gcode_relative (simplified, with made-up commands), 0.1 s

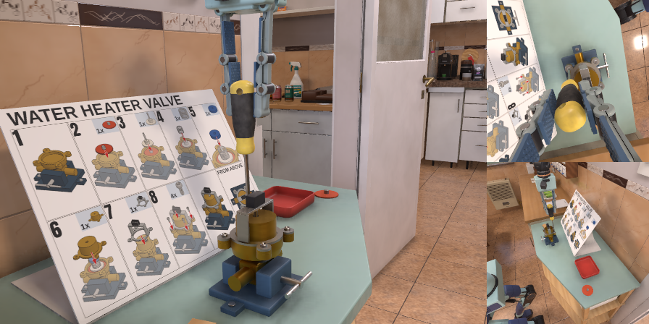R 498 188 1105, 0 0 -100, -99 13 0, 33. Base. Camera 240 718 1157, 44 -87 -23, -90 -44 -3

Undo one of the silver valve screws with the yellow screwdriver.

G91 G1 X0.9 Y1.0 Z0.2 A-0.1 B0.2 C12.3 S23.4
